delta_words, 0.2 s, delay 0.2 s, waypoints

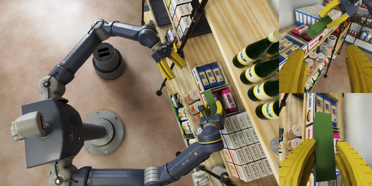R 372 839 128, 38 62 68, 78 -62 13, 38. L 195 810 300, 65 28 -70, -66 -25 -71, 79. Camera 992, 0 97 23, 100 0 0

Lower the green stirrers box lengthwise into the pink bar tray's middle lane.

R right 57 down 7 away 19 tipnear 1 cw 1 close 13 L right 16 down 8 near 4 tipaway 1 ccw 2 tipright 16 close 1
